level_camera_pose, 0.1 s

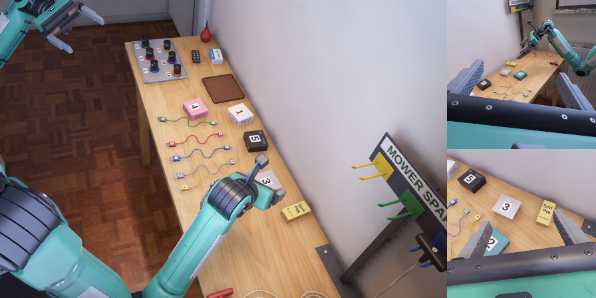R 202 780 563, 53 58 61, 81 -15 -56, 93. L -304 591 880, 83 7 -55, -55 28 -79, 110. Camera 967, 9 75 65, 99 -12 0
R550695391553558561581485444093 L424648470583507445445528421110

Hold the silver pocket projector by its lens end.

R555703400554566552574490434093
